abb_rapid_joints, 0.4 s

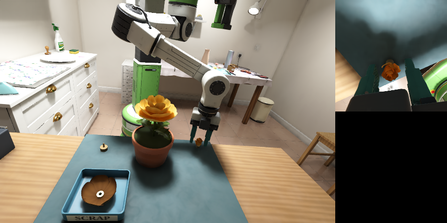R joints 61 91 -114 120 79 -68 100, 777 -95 44, 0 0 -100, -64 -77 0, 42. Torso joints 401. Camera 1136 -459 410, -76 44 -47, 43 89 14
MoveAbsJ [61.3,91.3,-114.1,119.7,78.7,-68.4,100.1], vmax, fine, tool0;
g_MoveTo 42.3;
Set_torso [401.4];

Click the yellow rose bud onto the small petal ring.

MoveAbsJ [61.2,91.4,-114.1,119.9,78.6,-68.6,100.4], vmax, fine, tool0;
g_MoveTo 21.3;
